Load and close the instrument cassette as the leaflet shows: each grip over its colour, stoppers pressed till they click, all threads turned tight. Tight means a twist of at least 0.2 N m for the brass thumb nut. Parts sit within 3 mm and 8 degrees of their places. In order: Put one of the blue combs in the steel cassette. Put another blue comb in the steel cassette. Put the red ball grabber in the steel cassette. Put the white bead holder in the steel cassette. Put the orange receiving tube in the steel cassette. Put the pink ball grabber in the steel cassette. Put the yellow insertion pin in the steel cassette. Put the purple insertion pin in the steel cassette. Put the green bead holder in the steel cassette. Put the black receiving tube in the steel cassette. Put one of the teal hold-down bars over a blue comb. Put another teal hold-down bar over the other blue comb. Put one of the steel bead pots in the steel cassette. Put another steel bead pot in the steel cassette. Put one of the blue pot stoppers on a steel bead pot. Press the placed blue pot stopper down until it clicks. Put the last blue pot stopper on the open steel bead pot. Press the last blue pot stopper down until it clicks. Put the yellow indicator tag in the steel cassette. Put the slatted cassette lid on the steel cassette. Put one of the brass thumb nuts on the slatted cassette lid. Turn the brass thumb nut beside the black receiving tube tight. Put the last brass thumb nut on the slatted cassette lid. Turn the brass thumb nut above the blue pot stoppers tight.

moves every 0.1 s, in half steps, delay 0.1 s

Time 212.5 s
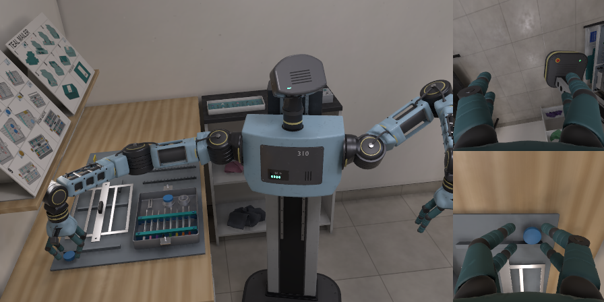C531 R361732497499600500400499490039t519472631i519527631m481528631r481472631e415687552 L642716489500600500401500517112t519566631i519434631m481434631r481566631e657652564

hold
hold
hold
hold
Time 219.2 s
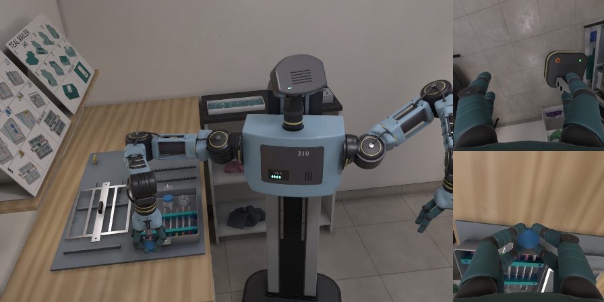C531 R434724492494600499404494473007t519489630i519512630m481514630r481487630e414683564 L642716489500600500401500517112t519566631i519434631m481434631r481566631e657652564

R645486492502490492500
R641490492502490492500
R623494495502492492500
R593500497501494494500
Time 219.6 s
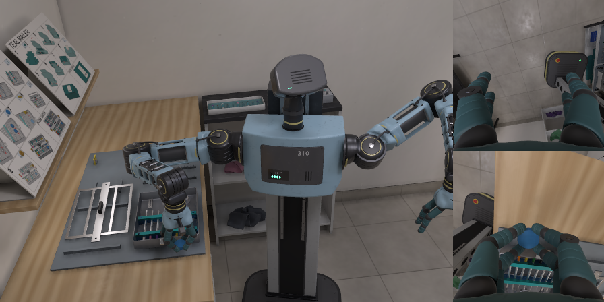C531 R456723491498600500405498468007t519489630i519512630m481514630r481487630e415687552 L642716489500600500401500517112t519566631i519434631m481434631r481566631e657652564

R560504499501496494500
R532504500
hold
hold
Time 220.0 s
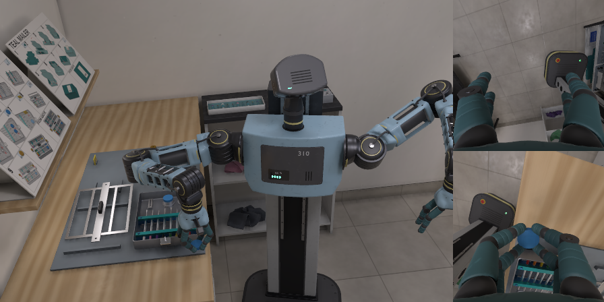C531 R464724490500600500406500467007t519489630i519512630m481514630r481487630e416689547 L642716489500600500401499517112t519566631i519434631m481434631r481566631e657652564

hold
hold
hold
hold
R499500503
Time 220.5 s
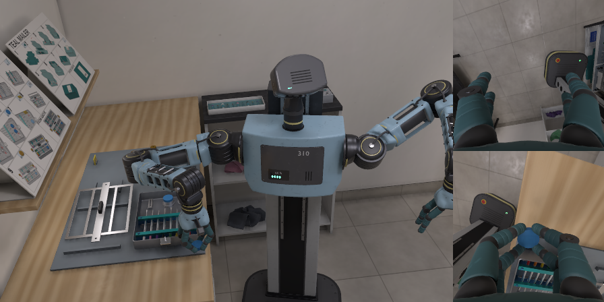C531 R464724490500600500406500467007t520489630i519512630m481513630r481487630e416689547 L642716489500600500401499517112t519566631i519434631m481434631r481566631e657652564

hold
hold
B497499497
B487496490
